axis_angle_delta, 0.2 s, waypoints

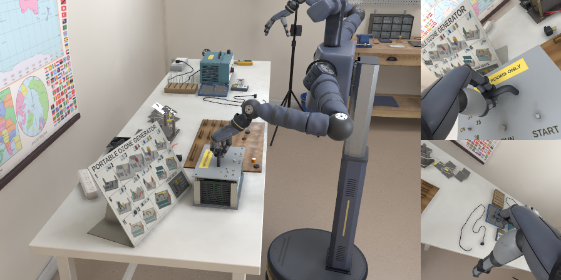R 362 -410 441, 0 0 -100, 100 0 0, 96, tips 15 -12 123, 21 106 124, 4 106 125, -13 107 122, -28 104 102. L 387 530 158, 3 1 -100, -96 -29 -3, 0, tips 14 -42 123, 23 -53 125, 6 -51 124, -10 -43 56, -22 -42 51. Base. Camera -45 1950 909, 29 -86 -42, -95 -32 0

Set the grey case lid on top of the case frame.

right position: 0.0 -0.1 0.0
left position: 0.0 0.0 -0.1; rotation: 0.88 -0.47 -0.03 0.4; thumb: -0.1 -0.7 -0.3; index: -0.1 0.5 -0.2; middle: 0.0 0.3 -0.1; ring: 0.0 0.1 0.0; little: 0.1 0.1 0.1
base: 0.0 0.0 0.0
